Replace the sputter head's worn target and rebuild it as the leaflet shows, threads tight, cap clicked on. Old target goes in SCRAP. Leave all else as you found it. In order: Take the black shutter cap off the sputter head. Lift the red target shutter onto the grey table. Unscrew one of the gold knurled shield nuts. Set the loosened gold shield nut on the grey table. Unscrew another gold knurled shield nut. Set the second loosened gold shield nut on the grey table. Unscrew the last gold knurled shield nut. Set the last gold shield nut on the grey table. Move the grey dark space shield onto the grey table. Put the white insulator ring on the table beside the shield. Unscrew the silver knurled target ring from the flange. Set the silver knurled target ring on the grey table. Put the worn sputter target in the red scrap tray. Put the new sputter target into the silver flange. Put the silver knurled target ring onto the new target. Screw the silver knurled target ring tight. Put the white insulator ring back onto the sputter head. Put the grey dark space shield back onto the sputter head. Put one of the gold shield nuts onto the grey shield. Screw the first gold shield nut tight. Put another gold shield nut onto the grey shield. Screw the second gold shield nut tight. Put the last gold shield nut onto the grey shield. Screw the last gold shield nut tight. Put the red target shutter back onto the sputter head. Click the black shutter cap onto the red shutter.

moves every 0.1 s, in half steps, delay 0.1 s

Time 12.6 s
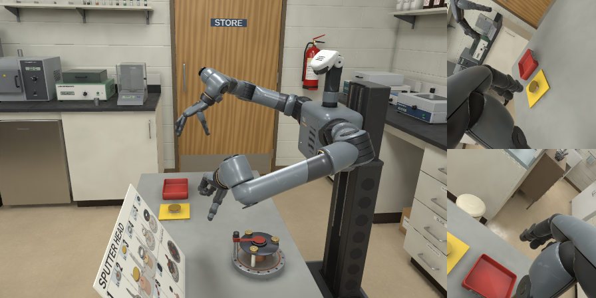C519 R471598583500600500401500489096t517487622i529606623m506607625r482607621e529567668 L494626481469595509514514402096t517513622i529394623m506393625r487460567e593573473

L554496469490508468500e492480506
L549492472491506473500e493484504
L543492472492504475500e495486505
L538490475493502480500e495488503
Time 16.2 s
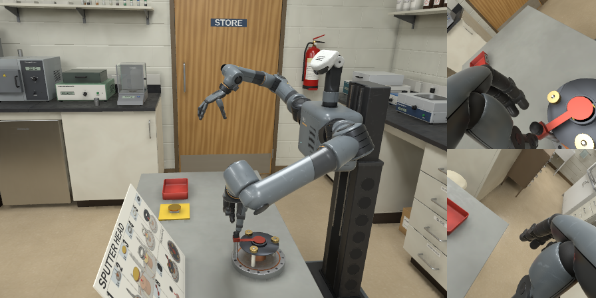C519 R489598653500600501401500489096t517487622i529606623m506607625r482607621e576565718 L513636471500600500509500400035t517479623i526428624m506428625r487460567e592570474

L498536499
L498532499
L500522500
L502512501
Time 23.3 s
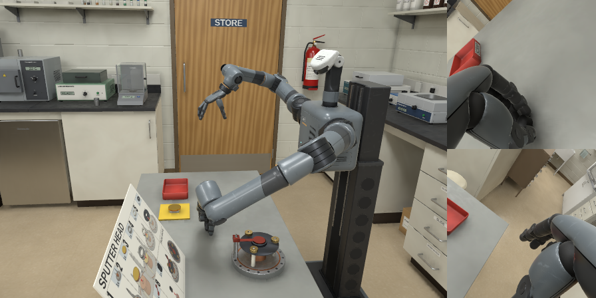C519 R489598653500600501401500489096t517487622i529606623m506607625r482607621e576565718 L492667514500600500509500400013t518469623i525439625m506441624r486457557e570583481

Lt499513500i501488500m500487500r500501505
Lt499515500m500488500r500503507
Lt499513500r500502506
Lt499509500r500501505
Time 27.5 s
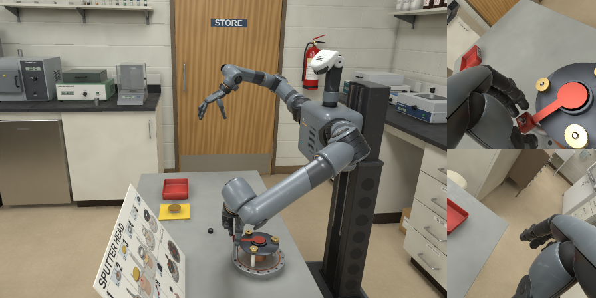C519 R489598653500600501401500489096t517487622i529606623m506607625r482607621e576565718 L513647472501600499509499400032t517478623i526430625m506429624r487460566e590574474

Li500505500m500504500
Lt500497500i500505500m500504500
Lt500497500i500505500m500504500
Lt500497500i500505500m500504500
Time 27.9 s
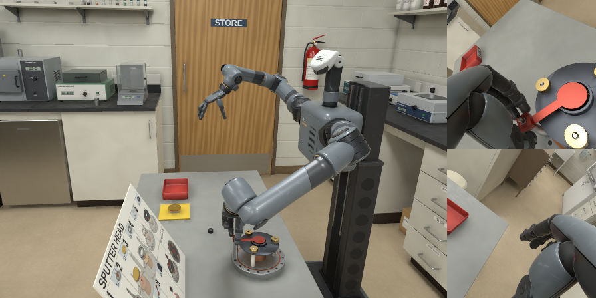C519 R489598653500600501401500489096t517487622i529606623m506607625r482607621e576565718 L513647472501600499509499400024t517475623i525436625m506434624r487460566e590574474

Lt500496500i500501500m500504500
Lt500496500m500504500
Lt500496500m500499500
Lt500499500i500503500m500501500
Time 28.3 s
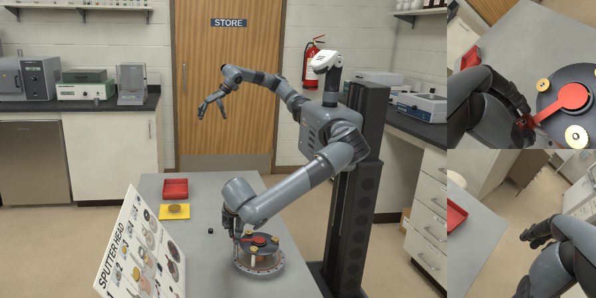C519 R489598653500600501401500489096t517487622i529606623m506607625r482607621e576565718 L513647472501600499509499400018t517471624i525436625m506437625r487460566e590574474

Lt501494498i499506498m500504498r500500499
Lt501488496i499509497m500508497r500500497
Lt501486496i499509497m500508497
L500496500r500500497
L500492500r500500497
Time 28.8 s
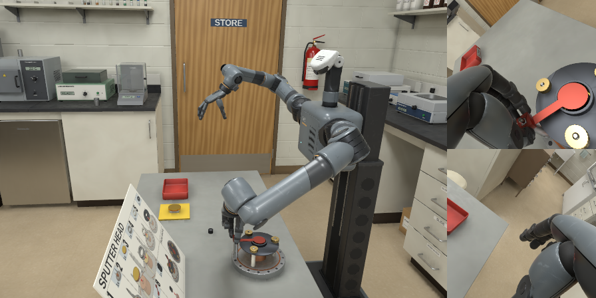C519 R489598653500600501401500489096t517487622i529606623m506607625r482607621e576565718 L513647472501600499509499400015t517470623i525438625m506438624r487460564e590574474

L500488500m500507497r500500497
L500486500r500500497
L500484500
L500480500r500499497
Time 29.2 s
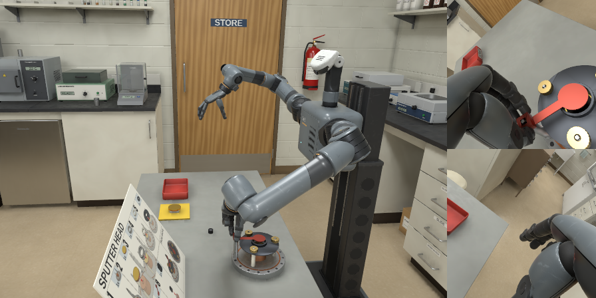C519 R489598653500600501401500489096t517487622i529606623m506607625r482607621e576565718 L513645472501600499509499400015t517470623i525438625m506438624r487460561e590573474

L502476501
L501474502
L502464509r500499499
L501458521
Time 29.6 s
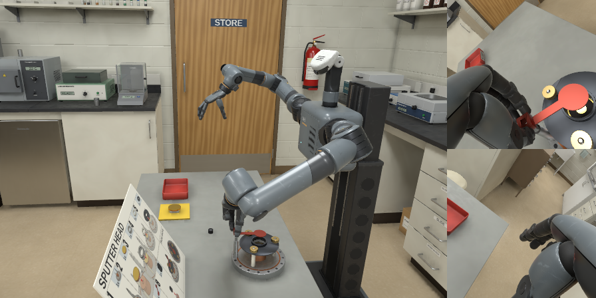C519 R489598653500600501401500489096t517487622i529606623m506607625r482607621e576565718 L513640472501600499509499400015t516470623i525438625m506438624r487459558e591572474

L501472550
L503494582
L503512604
L502524615502500499500
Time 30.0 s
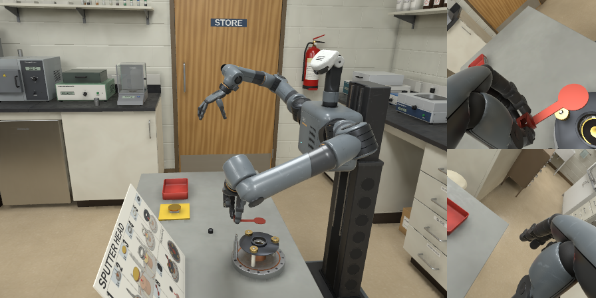C519 R489598653500600501401500489096t517487622i529606623m506607625r482607621e576565718 L513635485500600498509498400015t516470623i525438625m506438624r487458557e596569473

L502540615
L503552611502500501500e489496503
L504562607e481502503
L503564604e472512503
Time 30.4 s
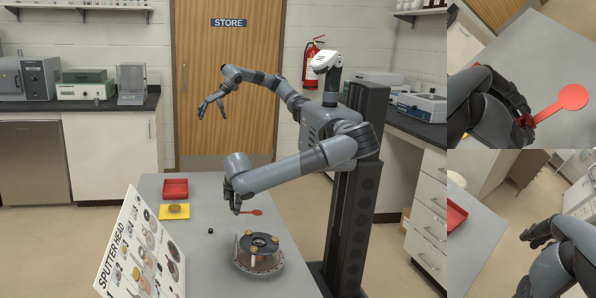C519 R489598653500600501401500489096t517487622i529606623m506607625r482607621e576565718 L514642507501600499509499400015t516470623i525439625m506438624r487458557e595568473

L502570594e464518505
L502568579
L502566554
L500562529
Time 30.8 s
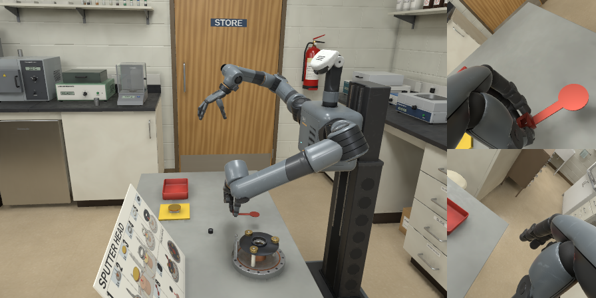C519 R489598653500600501401500489096t517487622i529606623m506607625r482607621e576565718 L515656527500600499508499400015t516470623i525439625m506438624r487458557e588572475

L501550511
L499534502
L500516500
hold
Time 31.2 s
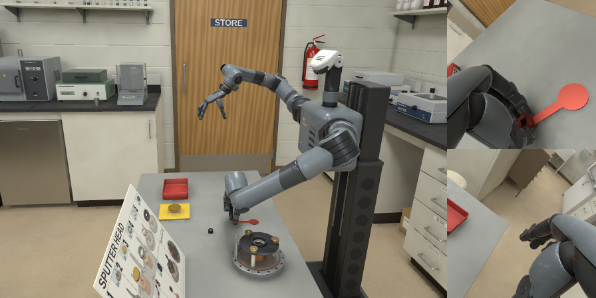C519 R489598653500600501401500489096t517487622i529606623m506607625r482607621e576565718 L515667531500600500508500400015t516470623i525439624m506438624r487458557e583576475

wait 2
Lt502490497i500506498m500505498r500499499
L501504498t501496499i500502499m500502499r500499500
Lt500501500i500499500m500499500r500501500
Lt500501500r500501501
Lt500502500i500498500m500498500
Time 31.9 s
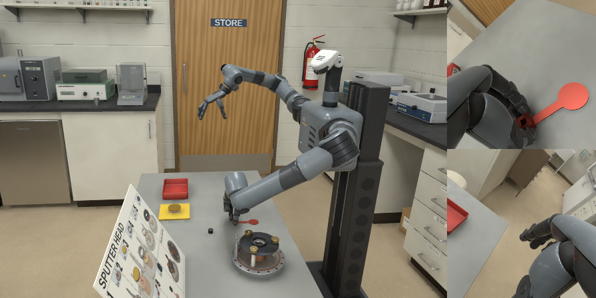C519 R489598653500600501401500489096t517487622i529606623m506607625r482607621e576565718 L515667531500600500508500400017t516471623i525438624m506438624r486458557e583576475

Lt500503500i500497500m500498500
Lt500507500i501492500m500493500r500500501
Lt500511501i501488500m500491500r500501505
Lt500512501i501487500r500501505
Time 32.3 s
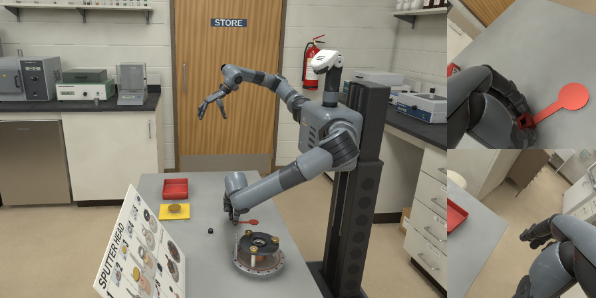C519 R489598653500600501401500489096t517487622i529606623m506607625r482607621e576565718 L515667531500600500508500400022t516473623i525435624m506434624r487458558e583576475

Lt501511501i501490500r500501506
Li500498500r500500505
L501502498t501506500i500503500
Lr500500502
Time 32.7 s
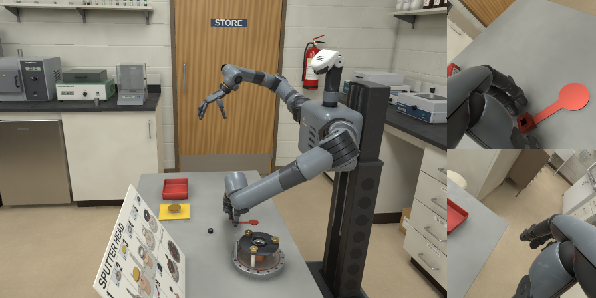C519 R489598653500600501401500489096t517487622i529606623m506607625r482607621e576565718 L515667531500600499508499400042t517483623i526422624m506427624r487460565e583576475

L501498498
L501492498t500501500
L501478498t499497500
L502464494500506500500t499494500
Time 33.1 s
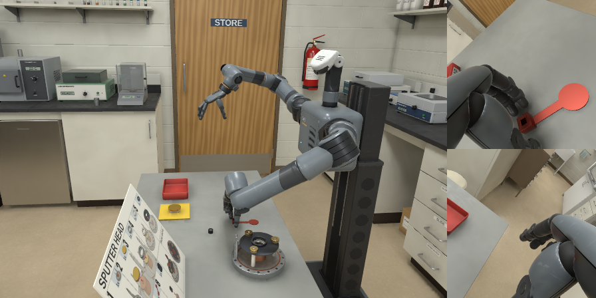C519 R489598653500600501401500489096t517487622i529606623m506607625r482607621e576565718 L515666531500600499508499400043t517486623i526426624m506427624r487460566e584576475

L505452483500538500500
L506446469499570502500
L508448456500590500500e460490518
L507454450498598499500e453490522
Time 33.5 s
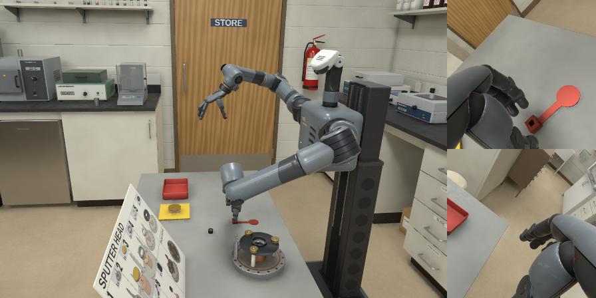C519 R489597653500600501401500489096t517487622i529606623m506607625r482607621e576565718 L516657527499600500482499402038t516481623i526426624m506427624r487460566e583573476

L509460453498598499500e452492524
L508464455498598499500e458490524
L509466453498600499500e463488523
L508466455496600499500e474482520
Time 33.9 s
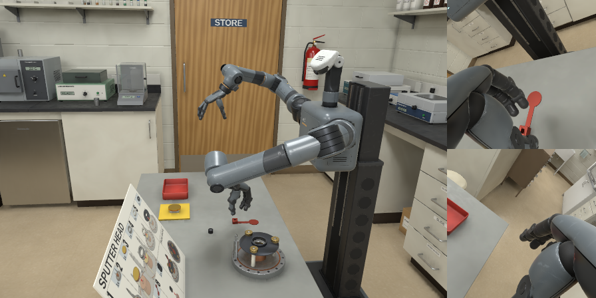C519 R489598653500600501401500489096t517487622i529606623m506607625r482607621e576565718 L517648516499600500421499438038t516480623i526426624m506427624r487460566e574571480

L508468455496598499500e486478515
L510472455496598499500e498476508
L511476453498600501500e510474501
L509480451498600501500e524474494
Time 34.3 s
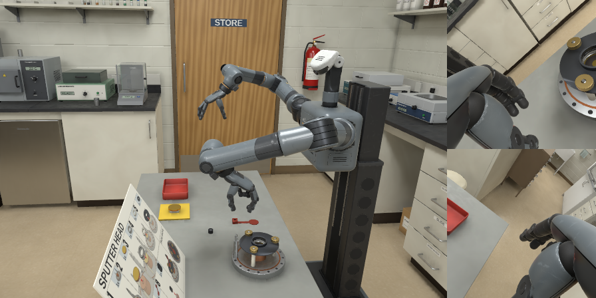C519 R489598653500600501401500489096t517487622i529606623m506607625r482607621e576565718 L519641506499600500400499507038t516480623i526426624m506427624r487460566e572567483

L510486447496598501500e536476489
L508490446496598501500
L509492444498600501500
L509494444498600501500
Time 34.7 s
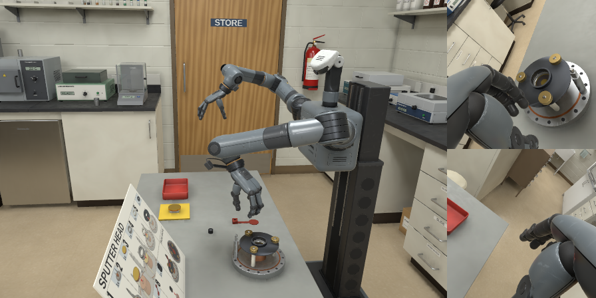C519 R489598653500600501401500489096t517487622i529606623m506607625r482607621e576565718 L520637495499600500431499572038t516480623i526426624m506427624r487460566e580562480

L509496442498598501500
L510496440496598501500
L510496439496600501500
L511494437498598501500
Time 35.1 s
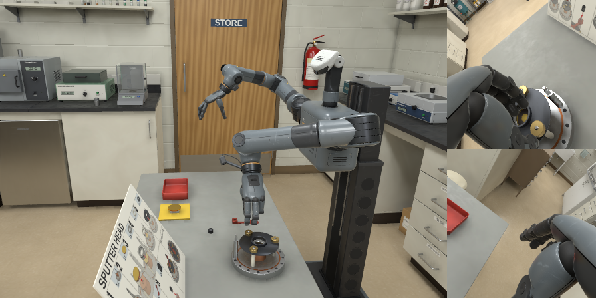C519 R489598653500600501401500489096t517487622i529606623m506607625r482607621e576565718 L522636482500600500497500600038t516480623i526426624m506427624r487460566e601562474

L512494433499598504500e635532507
L512494431499594504500e618534515
L510494439497578503500
L507496450497558503500
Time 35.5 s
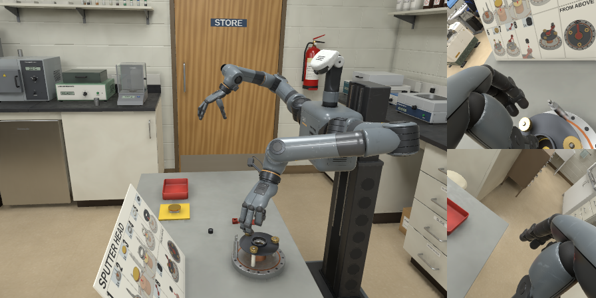C519 R489597653500600501401500489096t517487622i529606623m506607625r482607621e576565718 L524636469501600500564499577038t516480623i526426624m506427624r487460566e628568475

L503498472499532502500
L501498490
hold
hold
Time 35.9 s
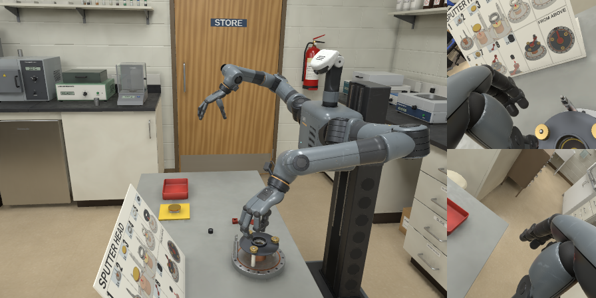C519 R489598653500600501401500489096t517487622i529606623m506607625r482607621e576565718 L525635462500600500582500557038t516480623i526426624m506427624r487460566e634570477

L500506500t500498500i500501500m500502500
L501512498t500493500i499507500m500508500
L501514498t500489500i499510500m500512500
L500514500498500499500t500489500i499510500m500512500
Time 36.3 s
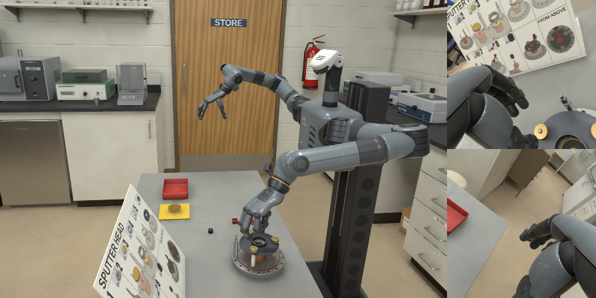C519 R489598653500600501401500489096t517487622i529606623m506607625r482607621e576565718 L525636462500600500582500557033t516478623i526428624m506429624r487460566e634570477

L500516500498498499500t500490500i499510500m500505500
L500516500t500497500i500504500m500505500
L500516500t500497500i500504500
L500516500i500501500m500502500
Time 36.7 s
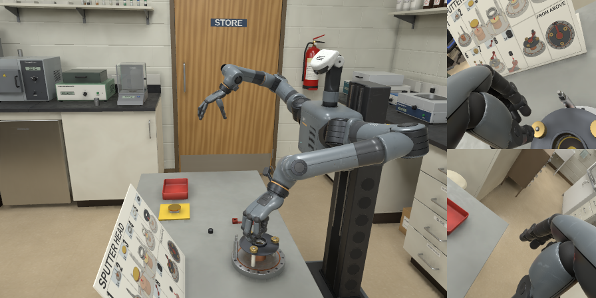C519 R489598653500600501401500489096t517487622i529606623m506607625r482607621e576565718 L525640462500600499582500558010t516467623i525440624m506440625r487460566e633569476

L501516498t501490497i500505499m500504498r500500498
L501514498t500499500i500499500m500501500r500500501
L500510500t501493498i500503499m500504498r500500499
L499510502t500503502i500499501m500498501r500500501
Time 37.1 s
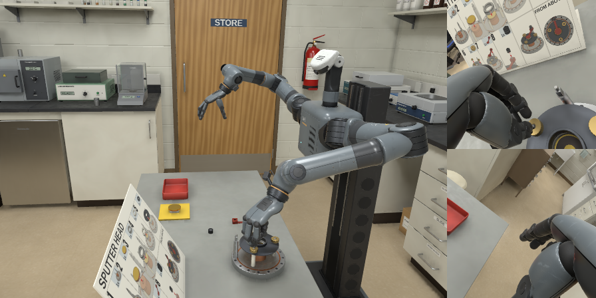C519 R489598653500600501401500489096t517487622i529606623m506607625r482607621e576565718 L525643462500600499581500558003t517462622i524442624m506444624r487460566e631569476

L499508502t501497499i500502499m500501499
L500508500t500504501i500499500m500497501
L502510499i500500501
L502512499501498502500i500499501
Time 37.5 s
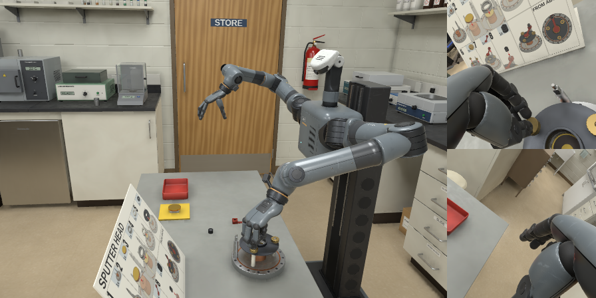C519 R489598653500600501401500489096t517487622i529606623m506607625r482607621e576565718 L525645462500600499582500558001t517461622i524443623m506444623r487460566e631568476

L500512500501494502500
L500512500502486501500
L501512502502464499500
L501512502503440497500m500498501
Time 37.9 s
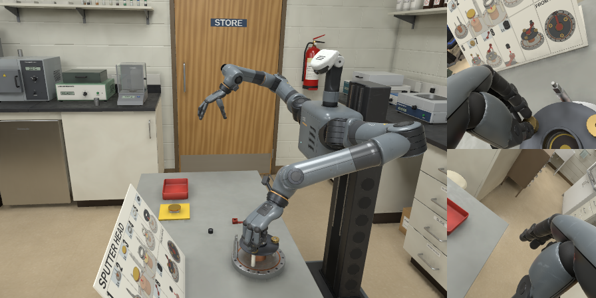C519 R489597653500600501401500489096t517487622i529606623m506607625r482607621e576565718 L525647462499600500578501562005t517464623i524443624m506443623r487460566e630568476

L499512502503416497500t500495499i500503499m500501500r500500499
L499514504503398497500t501490497i500505498m500504499r500500497
L499514504503390497500t502484494i499508497m500506498
L499514504503390497500t502485495r500500497
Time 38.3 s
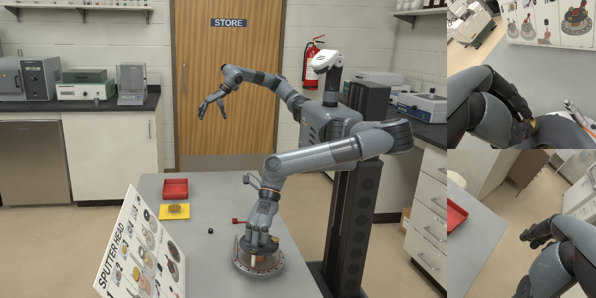C519 R489598653500600501401500489096t517487622i529606623m506607625r482607621e576565718 L525646461499600500531500595004t517463623i524443624m506442623r487460565e617565474

L497514503503390497500t502486495i499507498r500500497e390490510
L497514503503390497500e396494516
L498516501503390497500t502489496i499506498m500500501r500500497e410504517
L498516501505390497500t502493497i500505498m500498501r500500497e423514517
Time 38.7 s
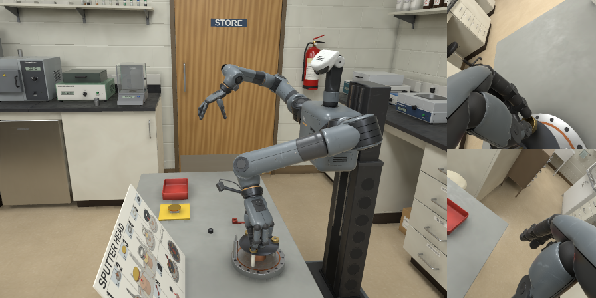C519 R489598654500600500401500489096t517487622i529606623m506607625r482607621e576565718 L525646461499600499452500588000t516461623i524442625m506448621r487460562e595563475

L498516499505392497500t502496499i500504499m500497502
L498516499504392499500t502498499i500504499m500496501r500499498
L498514499504390499500t502496499m500498501
L498514499506390502500r500499499
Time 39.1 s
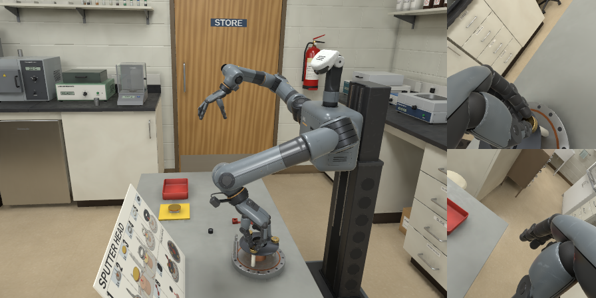C519 R489598654500600500401500489096t517487622i529606623m506607625r482607621e576565718 L525646461500600498403500525002t516462623i524442624m506445623r487459559e582567478

L497514497504392501500t501493498i500505499m500501500r500499499
L497514497504392501500t501492497m500502499r500499499
L497512497504392501500r500499499
L499512496504390501500t501493498m500501500e538506483
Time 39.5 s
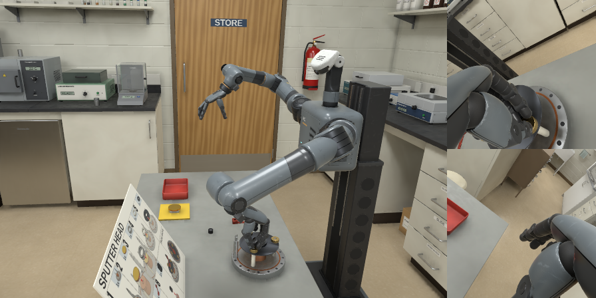C519 R489597654500600500401500489096t517487622i529606623m506607625r482607621e576565718 L525646461500600499415499447002t516462623i524442624m506445623r487458557e580574477

L499510496504390501500t501494499i500504499m500499501e557494482
L499510496502390501500
L499508496502390501500t501496499
L499508496502390501500t501498499i500503499m500498500r500500501
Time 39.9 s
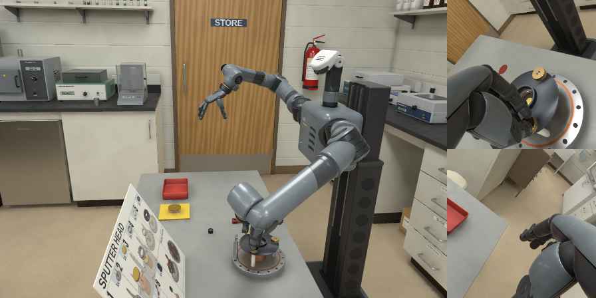C519 R489598654500600500401500489096t517487622i529606623m506607625r482607621e576565718 L526647462500600500490500400001t516461623i524442625m506445623r486457557e596572472

L499508496502390501500t501499499i500502499r500501502
L499506496502390501500t501500500m500498501r500501503
L502506494502390501500r500501503
L502506494501390502500t501496499i500504499m500501500
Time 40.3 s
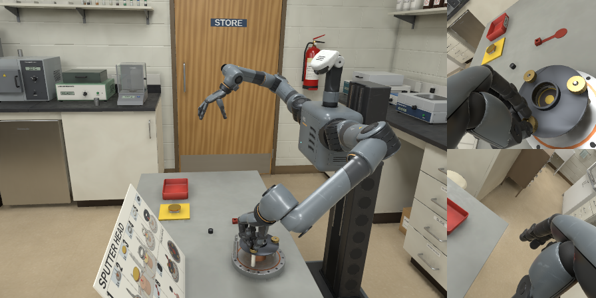C519 R489598654500600500401500489096t517487622i529606623m506607625r482607621e576565718 L526647462500600500558499418003t517462623i524442624m506444623r487458559e611568472

L501506496501400502500t501493497i500505498m500502499r500500499
L501506496502410501500t500493498i500505499r500499498
L499500496502430501500t500495498m500501500r500499497
L499488498500464500500t501493498
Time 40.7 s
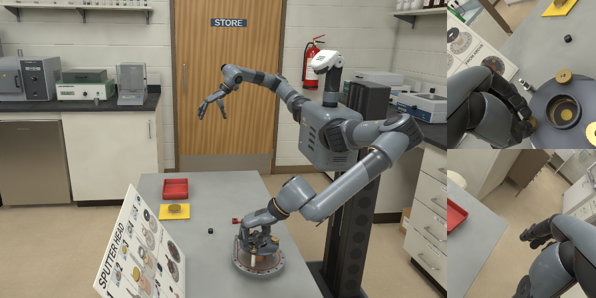C519 R489597654500600500401500489096t517487622i529606623m506607625r482607621e576565718 L526647462500600500598500479002t517462623i525442624m506445623r487458559e626563476

L499482498t501494498
Lt500504501i500499500m500497501r500502507
Lt499507502
hold
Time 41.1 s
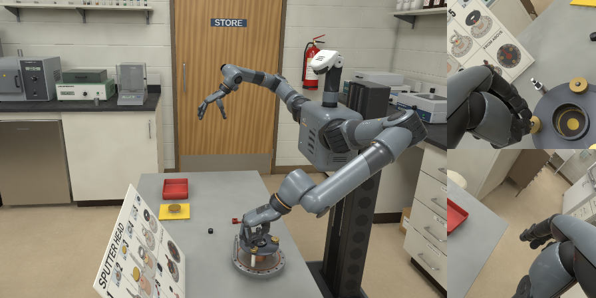C519 R489598653500600501401500489096t517487622i529606623m506607625r482607621e576565718 L526645462500600500600500495000t517458622i524445624m506445623r487458559e629561477

Lm500499501r500500504
hold
L500500500500502500500
L500500500499522502500
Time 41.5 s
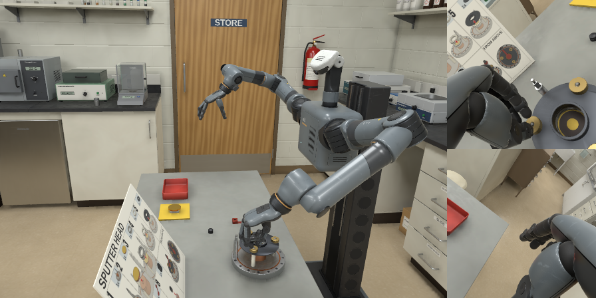C519 R489598653500600501401500489096t517487622i529606623m506607625r482607621e576565718 L526645462500600500600500495006t516464623i524442624m506442625r487460566e629561477

L501502502499546502500
L500504500498574499500
L499502498498596499500
L499500498498608499500
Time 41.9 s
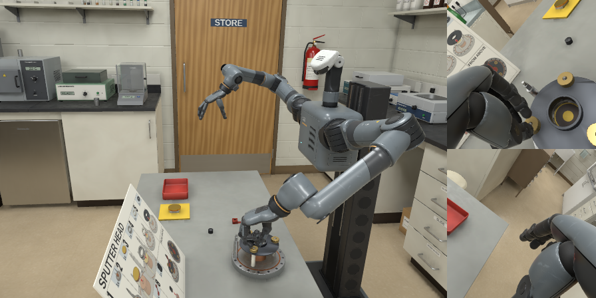C519 R489597653500600501401500489096t517487622i529606623m506607625r482607621e576565718 L526645462500600500593500463006t516464623i524442624m506442625r487459566e625564476

L499500498498610499500
L498500499498610499500
L500502500498610499500
L500502500496610499500
